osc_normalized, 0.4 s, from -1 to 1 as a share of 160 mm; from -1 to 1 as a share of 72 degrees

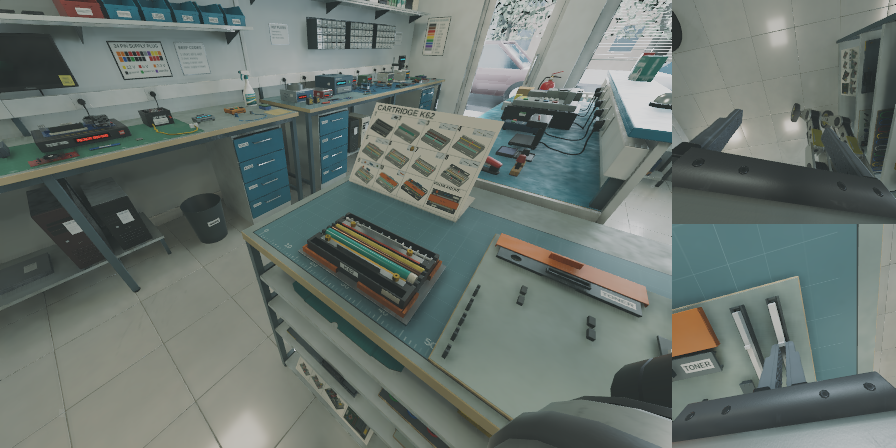R 9 -748 48, 0 -1 -100, -92 -39 0, 7. L 334 390 221, 0 0 -100, 0 -100 0, 110. Base. Head -25 37. Camera 119 -37 432, 72 -34 -60, -42 -91 0

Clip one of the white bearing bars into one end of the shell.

[0.234, 0.265, 0.261, 0.000, 0.000, 0.000, 1.00, 0.000, 0.000, 0.000, 0.000, 0.000, 0.000, -1.00, 0.000, 0.000, 0.000, 0.000, 0.000]
